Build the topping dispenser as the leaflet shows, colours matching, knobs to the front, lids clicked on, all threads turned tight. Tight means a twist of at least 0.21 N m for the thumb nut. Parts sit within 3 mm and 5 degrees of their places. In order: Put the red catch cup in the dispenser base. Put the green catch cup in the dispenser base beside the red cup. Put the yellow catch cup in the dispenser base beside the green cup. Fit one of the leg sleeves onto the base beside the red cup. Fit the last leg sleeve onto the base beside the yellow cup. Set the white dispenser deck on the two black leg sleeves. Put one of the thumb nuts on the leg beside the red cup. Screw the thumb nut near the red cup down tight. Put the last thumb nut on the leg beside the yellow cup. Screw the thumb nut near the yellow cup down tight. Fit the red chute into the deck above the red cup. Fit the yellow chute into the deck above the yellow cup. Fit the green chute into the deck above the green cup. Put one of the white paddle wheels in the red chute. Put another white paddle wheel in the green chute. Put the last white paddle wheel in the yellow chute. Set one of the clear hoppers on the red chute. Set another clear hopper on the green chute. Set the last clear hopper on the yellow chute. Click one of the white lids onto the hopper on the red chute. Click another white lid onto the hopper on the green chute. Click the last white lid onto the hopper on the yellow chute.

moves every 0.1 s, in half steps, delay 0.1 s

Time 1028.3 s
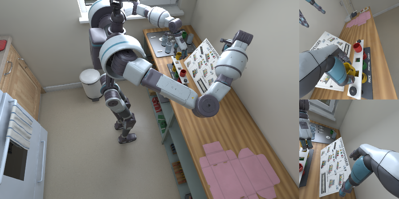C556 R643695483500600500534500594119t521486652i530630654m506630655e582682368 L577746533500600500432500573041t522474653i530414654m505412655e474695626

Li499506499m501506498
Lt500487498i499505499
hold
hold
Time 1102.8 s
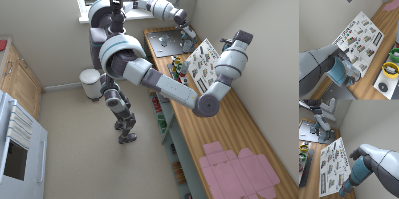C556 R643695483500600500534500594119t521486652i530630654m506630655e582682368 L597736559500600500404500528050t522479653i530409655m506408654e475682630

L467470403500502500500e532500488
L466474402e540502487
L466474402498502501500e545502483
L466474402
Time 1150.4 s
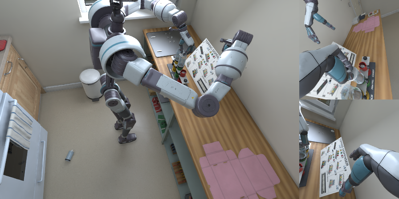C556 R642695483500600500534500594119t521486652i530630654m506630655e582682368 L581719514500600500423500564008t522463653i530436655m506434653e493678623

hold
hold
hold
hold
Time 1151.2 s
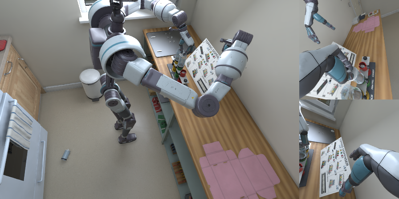C556 R642695483500600500534500594119t521486652i530630654m506630655e582682368 L581719514500600500423500564008t522463653i530436655m506434653e493678623

hold
hold
hold
hold
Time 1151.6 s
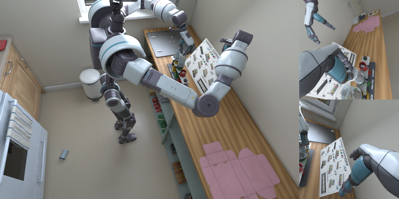C556 R642695483500600500534500594119t521486652i530630654m506630655e582682368 L581719514500600500423500564008t522463653i530436655m506434653e493678623

hold
hold
L500502500500498500500
L506508498498498501500
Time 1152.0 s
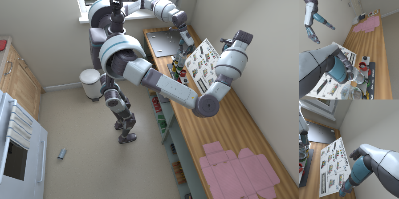C556 R642695483500600500534500594119t521486652i530630654m506630655e582682368 L581719514500600500423500564008t522463653i530436655m506434653e493678623

L509516495495500504500
L507518495
L504516499
L500516500
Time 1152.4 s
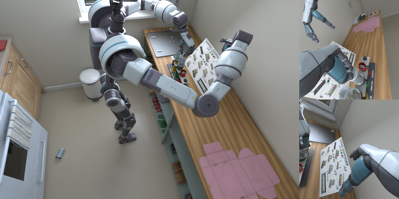C556 R642695483500600500534500594119t521486652i530630654m506630655e582682368 L582721513498600497423500563008t522463653i530436655m506434653e494680622

L498518501
L498518501e496502501
L500524500t503491498i499509496
L501530502t504490498
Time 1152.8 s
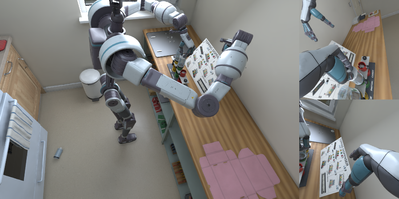C556 R642695483500600500534500594119t521486652i530630654m506630655e582681368 L582723513499600497423501563008t521463653i530436655m506434653e494681622

L501534502t501488498i499508497m500502500
L500526500t501488497
L501514502
L501504502
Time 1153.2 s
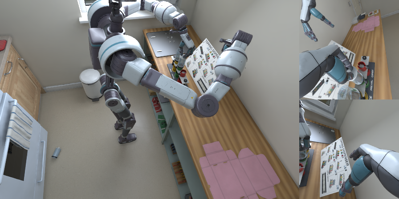C556 R642696483500600500534500594119t521486652i530630654m506630655e582682368 L582723513498600498423500563007t521463653i530436655m506435654e494680622

L501494502
L498492501
L498494501t501490498i499508497m500501499
Lt501492498i499507497
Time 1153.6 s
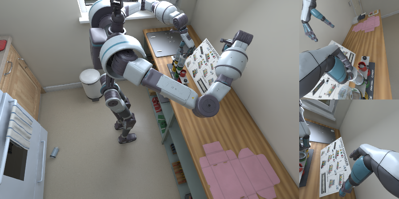C556 R643695483500600500534500594119t521486652i530630654m506630655e582682368 L582723513498600498423500563007t521463653i530436655m506434654e494680622

hold
Li500506498
hold
hold
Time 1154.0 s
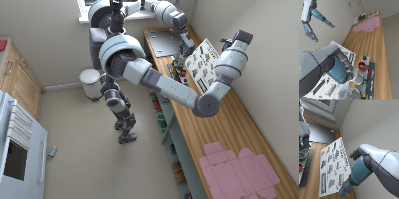C556 R642695483500600500534500594119t521486652i530630654m506630655e582682368 L582722513498600497423500563008t520463653i530436655m506434654e494680622

hold
hold
hold
hold
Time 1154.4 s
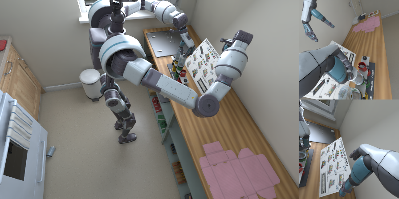C556 R642695483500600500534500594119t521486652i530630654m506630655e582682368 L582722513498600497423500563008t520463653i530436655m506434654e494680622

hold
hold
hold
hold
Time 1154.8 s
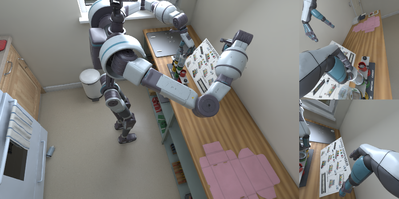C556 R643695483500600500534500594119t521486652i530630654m506630655e582682368 L582722513498600497423500563008t520463653i530436655m506434654e494680622

Lt503492498
hold
hold
hold
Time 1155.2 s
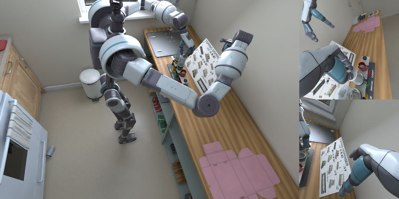C556 R642695483500600500534500594119t521486652i530630654m506630655e582682368 L582722513498600497423500563008t521463653i530436655m506434654e494680622

hold
hold
L500504500
L500508500t501494499i499505498m500501500
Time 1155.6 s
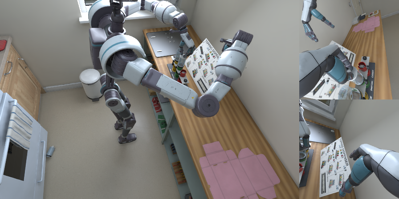C556 R642695483500600500534500594119t521486652i530630654m506630655e582682368 L582722513498600497423500563008t521463653i530436655m506434654e494680622

L500508500t500498500i500502500
Lt500501500i500499500m500499500
hold
Lt500501500i500499500m500498500
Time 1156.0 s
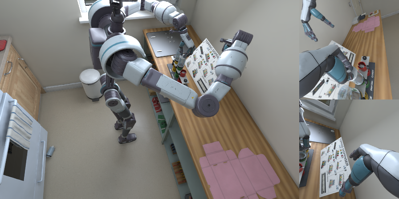C556 R642695483500600500534500594119t521486652i530630654m506630655e582682368 L582723513498600497423500563009t521464653i530435656m506434654e494681622

Li500495501m500498500
Lt501502499i500492500m500496500
Lt501506499i500488499m500491500
Lt501510500i500478497m500486501
